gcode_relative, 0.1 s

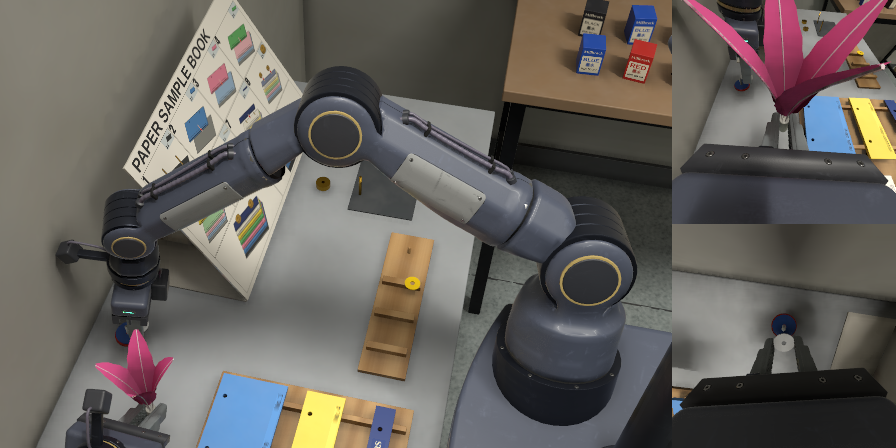R 646 -130 44, 13 3 -99, 22 -98 0, 28. L 556 32 104, -4 -82 -57, -100 5 0, 12. Base. Camera 208 493 1134, 14 -61 -78, -98 -22 0

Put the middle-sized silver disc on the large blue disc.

T1 G91 G1 X5.3 Y0.7 Z-0.7 A-0.5 B2.0 C-0.6 S26.2
T2 G91 G1 X0.0 Y0.0 Z0.0 A0.0 B0.0 C0.0 S0.0
